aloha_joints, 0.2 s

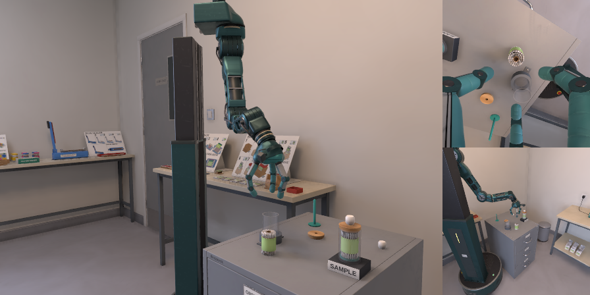R joints 73 18 79 21 -63 146, 253 -433 201, 0 0 -100, -73 68 0, 75, tips 0 -46 153, 40 23 153, -40 23 152. Torso joints 824. Base. Camera 265 -1418 422, -16 98 -8, 99 16 -2
[1.266, 0.318, 1.375, 0.367, -1.091, 2.554, 0.51, 0.000, -0.046, 0.153, 0.040, 0.023, 0.153, -0.040, 0.023, 0.152, 0.824, 0.000, 0.000, 0.000]

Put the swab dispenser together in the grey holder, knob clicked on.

[1.267, 0.318, 1.373, 0.367, -1.090, 2.553, 0.51, 0.000, -0.046, 0.153, 0.040, 0.023, 0.153, -0.040, 0.023, 0.153, 0.798, 0.000, 0.000, 0.000]
